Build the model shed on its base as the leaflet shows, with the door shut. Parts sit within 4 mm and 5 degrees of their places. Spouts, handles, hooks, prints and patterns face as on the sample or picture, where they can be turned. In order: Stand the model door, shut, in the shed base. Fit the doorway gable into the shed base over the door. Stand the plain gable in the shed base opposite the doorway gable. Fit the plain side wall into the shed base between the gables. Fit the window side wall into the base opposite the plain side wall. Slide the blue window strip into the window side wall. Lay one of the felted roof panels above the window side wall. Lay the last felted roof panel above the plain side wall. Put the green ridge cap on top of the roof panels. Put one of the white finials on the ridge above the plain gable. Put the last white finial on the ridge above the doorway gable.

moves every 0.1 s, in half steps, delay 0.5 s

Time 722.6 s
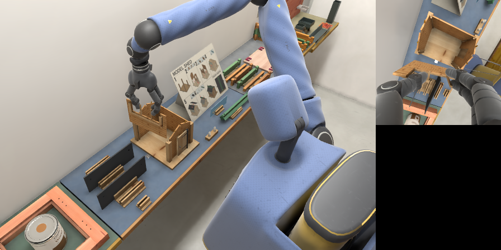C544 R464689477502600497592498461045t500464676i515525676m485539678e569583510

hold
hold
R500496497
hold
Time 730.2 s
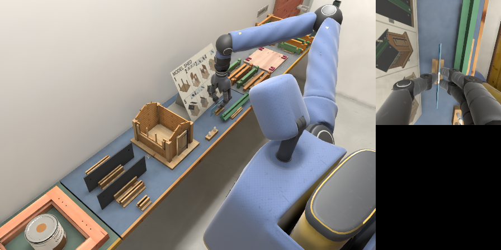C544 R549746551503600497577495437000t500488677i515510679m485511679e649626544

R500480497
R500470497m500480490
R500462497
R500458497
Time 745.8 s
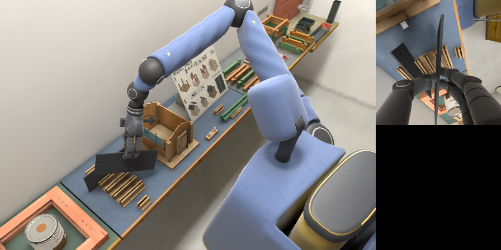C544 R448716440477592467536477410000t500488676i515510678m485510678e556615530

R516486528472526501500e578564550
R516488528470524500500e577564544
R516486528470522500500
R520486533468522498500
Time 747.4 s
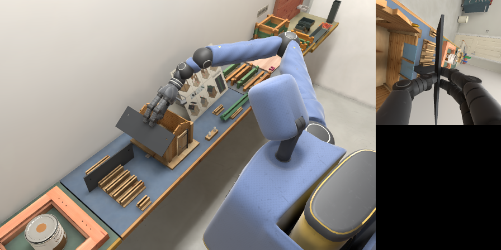C544 R469706478445547431481412456000t500488676i515510678m485510678e626668560

R502510501
R500506497
hold
hold
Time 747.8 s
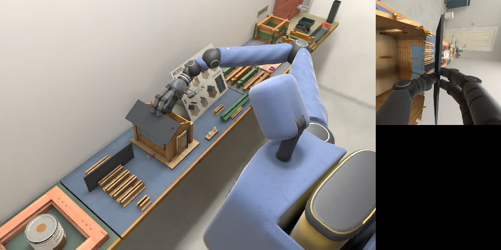C544 R474708489442538428476407471000t500488676i515510678m485510678e637675559

hold
hold
hold
R499496494
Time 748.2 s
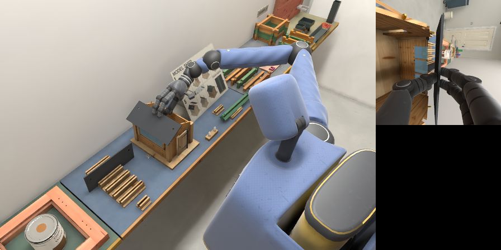C544 R474709489442538428476407471000t500488676i515510678m485510678e638676559

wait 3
R501502498499500502500
R502506501496502502500
R503508502m500480490
R502508501499500502500
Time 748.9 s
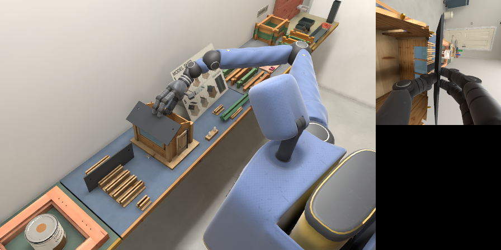C544 R474709488442538428476407471000t500488676i515510678m485510678e637676559

R503508500
R503508500
R502506501
R502506501
R502506501
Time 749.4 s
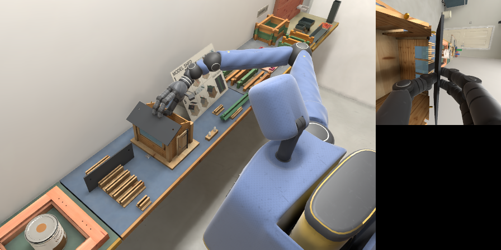C544 R475711489441536428477407473000t500488676i515510678m485510678e639678559

R503506500
hold
R501500498
hold
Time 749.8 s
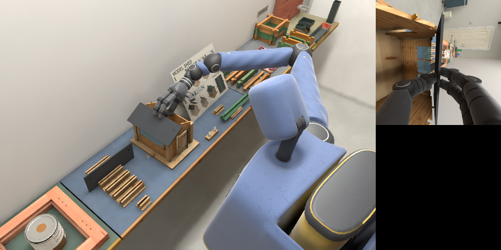C544 R475713490441536427477407473000t500489676i515510678m485510678e639679559

hold
Rt500523487i500480490
Rt500512495i500490496m500490496
Rt500499500i500500501m500500501
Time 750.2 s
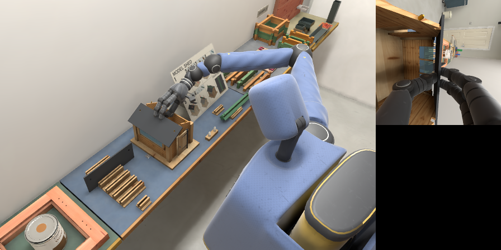C544 R476714490441536427477407473000t500489676i515510678m485510678e640679559

Rt500498500i500501500m500501500
Rt500497500i500502500m500502500
Rt500497500i500503499m500503499
Rt500494500i500507499m500506499
Ri500507499m500506499
Ri500505500m500504500
hold
Rt500499501
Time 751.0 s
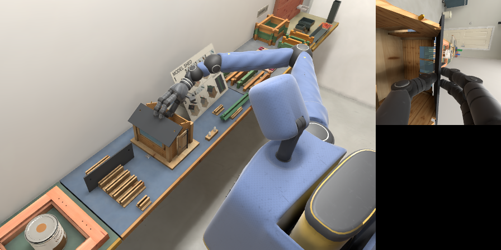C544 R476714491441536427477407473006t500485676i515513679m485513678e640679559

R505494504
R511490511
R522478524503500500500
R528464532504498501500e535480491
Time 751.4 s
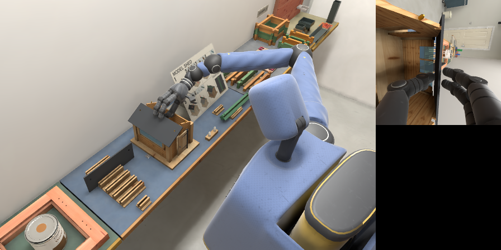C544 R476714491441536427477407473017t500480676i515519678m485519678e640679559

R524438528512496501500e525456491
R510410510520492503500e504436495
R493402492529488505500
R481416478536484505500
R467452467536484505500
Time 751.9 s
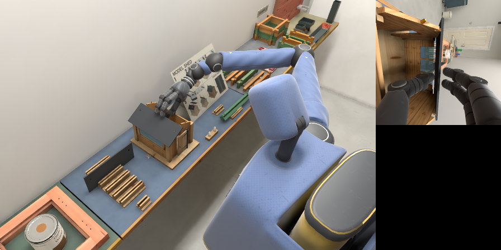C544 R479712495441536428477407472017t500479677i515519678m485519678e645677557

R456488459536482505500
R451514452535482504500e414438500
R448522450535482504500e408438495
R447526447535480504500e403440491
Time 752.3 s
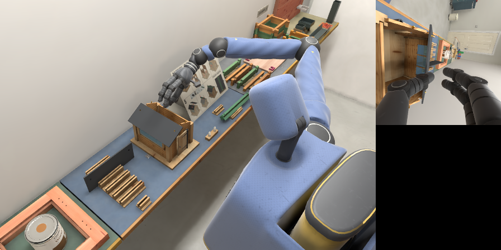C544 R480695497444546431482412456017t500479677i515519678m485519678e641662557

R447528447534478501500e399440488
R449524448533478500500e399436480
R451524449532478502500
R449524451532476502500
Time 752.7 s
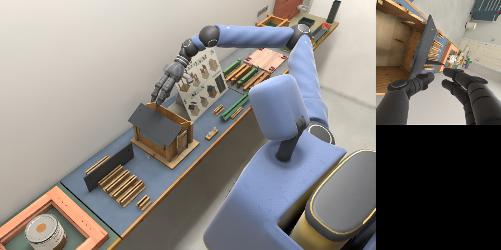C544 R470694487452562439494427431017t500479677i515519678m485519678e623649557

R451524452533474500500
R451524452531474499500e396436455
R453522453530474498500
R456522456528474496500
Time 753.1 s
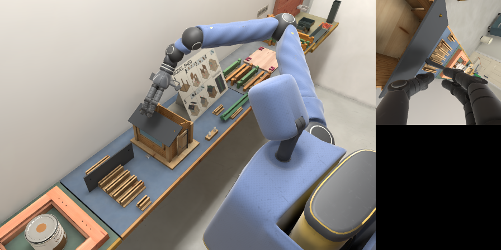C544 R461700478460574446505443418017t500479677i515519678m485519678e601636553

R456522456528472496500
R457522457528472496500
R457520457526470495500e402448424
R457520457525470494500e402448417
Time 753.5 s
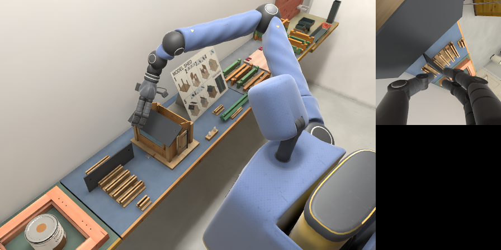C544 R451706469469585457522462410017t500479677i515519678m485519678e579623544

R457520457523470493500
R459522458525470491500
R458522460523470490500
R457520457523470490500
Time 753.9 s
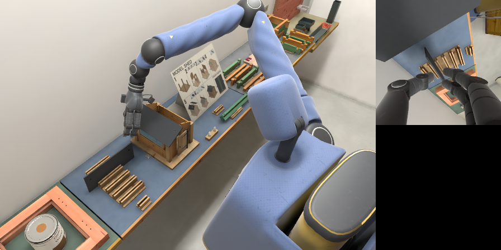C544 R441712460481593470542480411017t500479677i515519678m485519678e558612530

R460520460520470490500
R464522462517472491500
R469522471515478491500e436490413
R480522480509486495500e454498439
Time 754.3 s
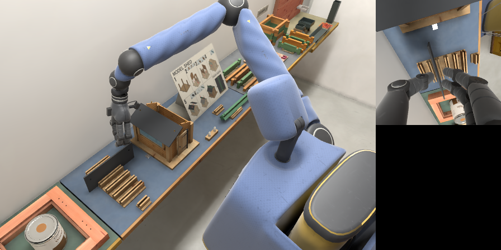C544 R433716453491598481558490419017t500479677i515519678m485519678e538603510

R493520490505492496500
R500514497
R501508498
R501500498
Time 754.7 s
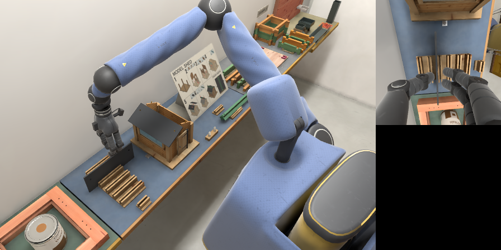C544 R424722445502600494574495433017t500479677i515519678m485519678e522600490

hold
hold
hold
hold
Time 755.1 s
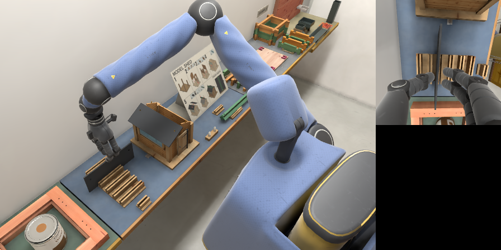C544 R423725444504600497576495436017t500479677i515519678m485519678e518600486

R502498501
hold
hold
hold
R501510496
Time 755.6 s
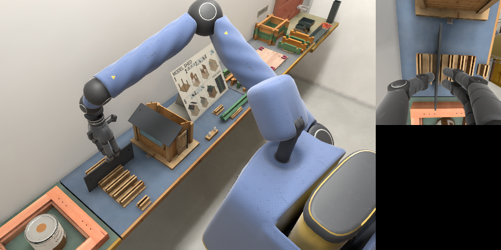C544 R423725444504600497576495436017t500479677i515519678m485519678e518600486

R499524494
R501536496
R500538497t500505499i500496500m500497500
R501530498t500506499i500495500m500496500
R501518498t500505500i500495500
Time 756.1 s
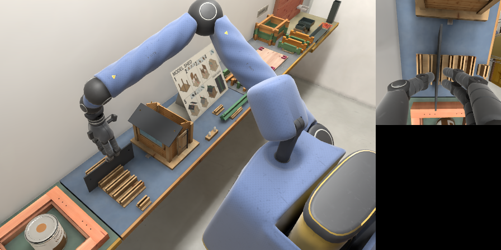C544 R423726444504600497576495435017t500479677i515519678m485519678e518600487

R501508498t500504500i500495500m500496500
Rt500504500i500495500m500496500
Rt500505500i500495500m500496500
Rt500499500i500499500m500496500
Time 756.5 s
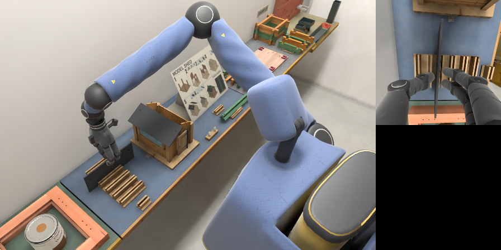C544 R423733444504600497576495435013t500482677i515518678m485517678e516605488

Rt500504498i500496498m500497499
Rt500514493i500488495m500490496
R501496498t500525487i500482491m500484492
R501488498t500526485i500480490m500481490
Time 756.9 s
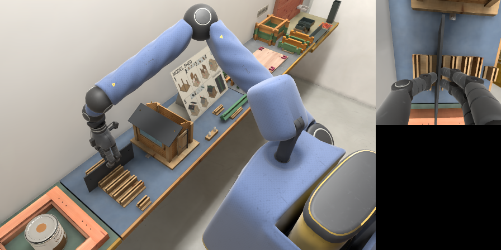C544 R423735444504600497576495435003t500487677i515512679m485512678e515606489

R500480497t500525486i500480490
R500470497m500481491
R501462498
R501456498
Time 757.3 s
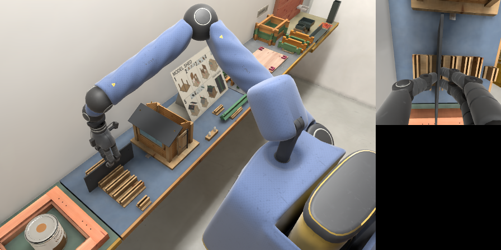C544 R423735444504600497576495435000t500489676i515510678m485511677e515606489

R501458498e513480490
R500468497500502500500e509484492
R500478497
R500488497500500500500
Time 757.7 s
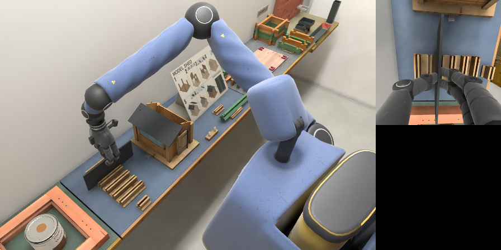C544 R423729444504600497576495435000t500489675i515510677m485511677e517603488

hold
hold
R501486498500498500500
R501470498501494498500
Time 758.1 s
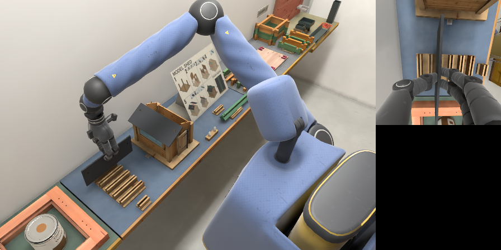C544 R423723444503600497576495435000t500489675i515510677m485511677e519599486

R503442500504490498500
R507420500505484496500
R514404511506476495500
R526402522508470493500e537430435
R539412535509466492500e544430436
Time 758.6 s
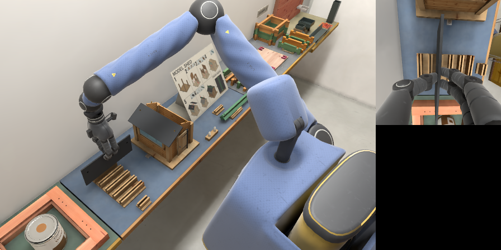C544 R423720444504600497577495436000t500489675i515510677m485511677e520597485

R548428542510464490500e544438443
R555444550509464489500e543446450
R557450554507464488500
R559454555507464488500
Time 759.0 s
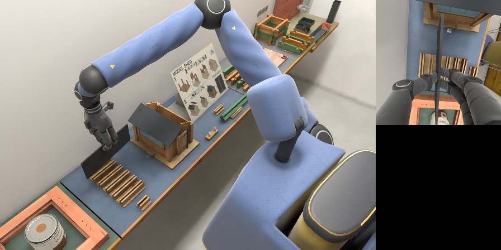C544 R426703447507600502586495449000t500489675i515510677m485511677e526585475

R560456554508464486500e537464465
R561460552507466485500e529476482
R560466554507466485500e524486498
R560472556507466485500e525484491
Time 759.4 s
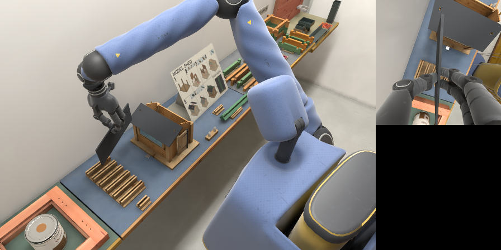C544 R436691456511599509595492470000t500489675i515510677m485511677e537572465

R560476556506466482500
R563478553506466482500
R563484553506466482500e525482484
R563488556505466481500e521492506
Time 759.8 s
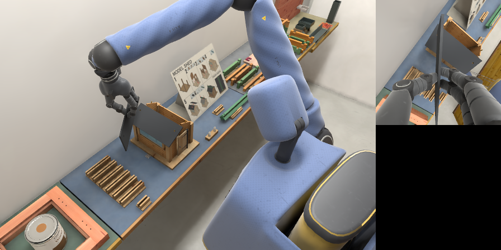C544 R450682469517597518598483498000t500489675i515510677m485511677e545566462

R563494559503466480500e520492500
R563498559503466480500e521488486
R565498557503468480500e519486479
R559508551503468480500
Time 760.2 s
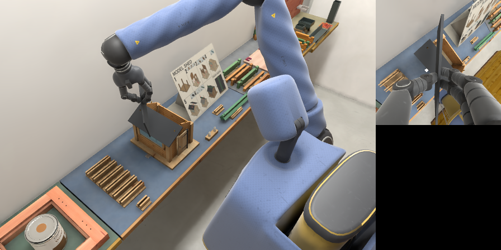C544 R461678480522594525595473518000t500489675i515510677m485511677e553561457

R551526545503468480500e497504513
R536558532501470478500e477522543
R521582519501474478500e454532543
R508590506501478483500e444534527
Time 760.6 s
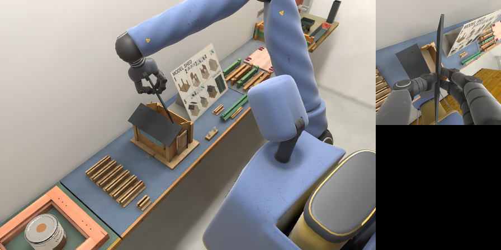C544 R475678493527590533583460540000t500489675i515510677m485511677e558558457

R502580497501482486500
R500562493502488491500
R501542496501492496500
R501526498500496497500
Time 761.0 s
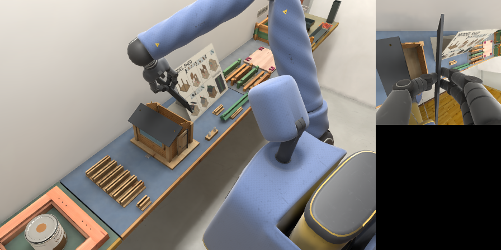C544 R485686502532586540566449556000t500489675i515510677m485511677e555561462

R500514497
hold
hold
hold
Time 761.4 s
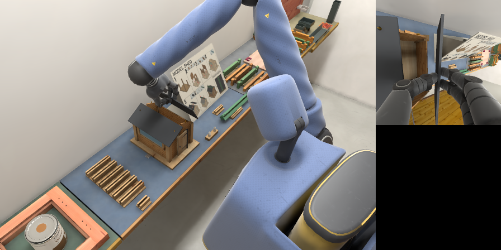C544 R486703503535582545553443563000t500489675i515510677m485511677e547566465

hold
R500498497
hold
hold
